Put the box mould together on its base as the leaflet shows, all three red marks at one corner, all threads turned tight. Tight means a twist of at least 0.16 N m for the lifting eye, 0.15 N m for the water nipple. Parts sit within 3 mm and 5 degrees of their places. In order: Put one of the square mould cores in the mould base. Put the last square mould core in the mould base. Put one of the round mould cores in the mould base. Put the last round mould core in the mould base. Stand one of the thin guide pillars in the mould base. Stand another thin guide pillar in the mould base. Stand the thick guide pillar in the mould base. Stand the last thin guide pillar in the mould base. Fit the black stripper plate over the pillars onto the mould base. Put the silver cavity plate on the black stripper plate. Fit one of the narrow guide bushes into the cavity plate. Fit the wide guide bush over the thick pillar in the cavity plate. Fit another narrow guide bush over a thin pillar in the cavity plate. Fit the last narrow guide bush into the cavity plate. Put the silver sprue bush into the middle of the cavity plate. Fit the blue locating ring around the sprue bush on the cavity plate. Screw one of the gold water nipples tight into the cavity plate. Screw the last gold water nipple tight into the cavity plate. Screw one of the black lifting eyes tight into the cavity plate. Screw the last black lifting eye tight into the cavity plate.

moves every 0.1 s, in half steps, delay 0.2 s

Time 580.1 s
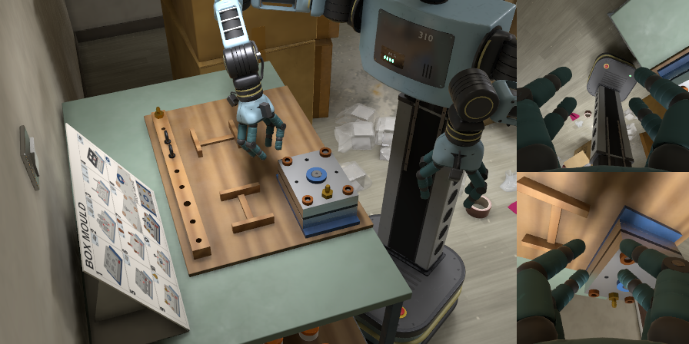C543 R491727515521595477573500568033t519475632i519524631m481525631r481476631e480671606 L583699445500600501406500534061t519539631i519461631m481462631r481538631e656666452

R380510606
R380510606500496502500
R380510606500496500500e516506545
R380510608
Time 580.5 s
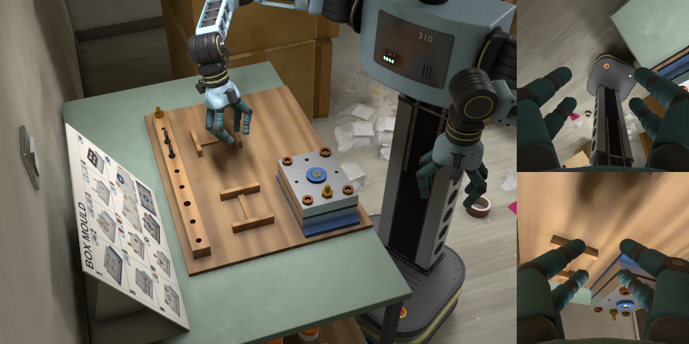C543 R472729531522595478571500570033t519475632i519524631m481525631r481476631e482674618 L583699445500600501406500534061t519539631i519461631m481462631r481538631e656666452

R380508608502496502500
R382510607502496502500
R382510605502496502500
R382510603502496502500
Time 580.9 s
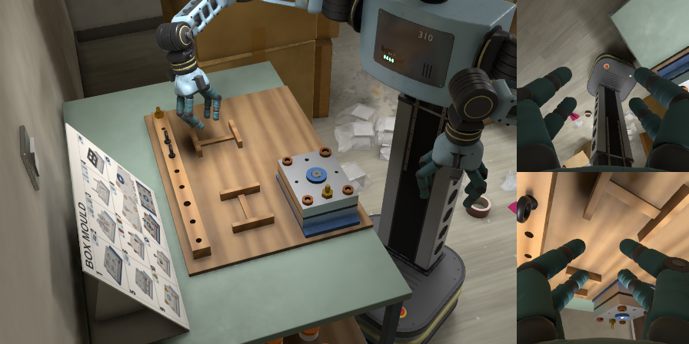C543 R452730548523595478570500572033t519475632i519524631m481525631r481476631e484675623 L583699445500600501406500534061t519539631i519461631m481462631r481538631e656666452

R391516597502496502500
R402520586
R425522568
R446520550502498504500
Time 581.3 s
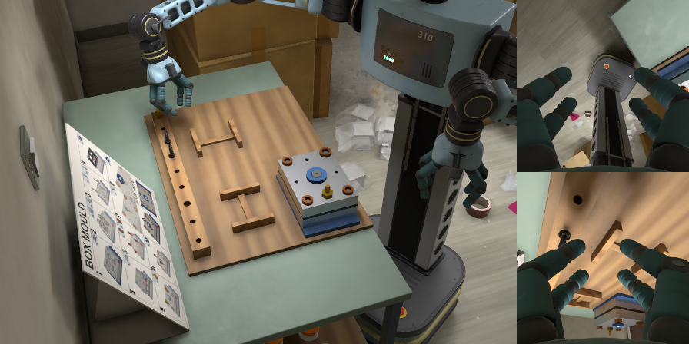C543 R434732564524595478568499573033t519475632i519524631m481525631r481476631e483676620 L582699445500600500406500534061t519539631i519461631m481462631r481538631e656666452

R470514530
hold
hold
hold
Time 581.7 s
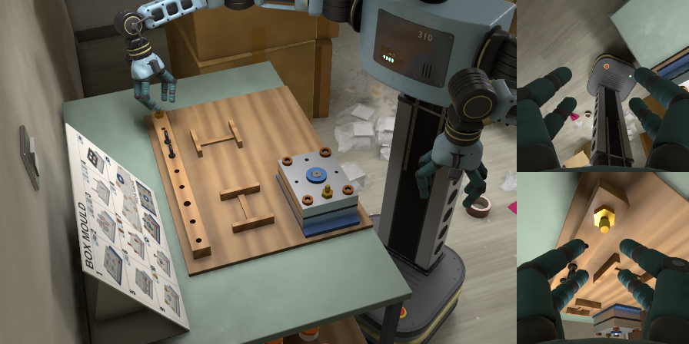C543 R425735572524595479567499574033t519475632i519524631m481525631r481476631e481677616 L582699445500600500406500534061t519539631i519461631m481462631r481538631e656666452

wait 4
R504498500
hold
hold
hold
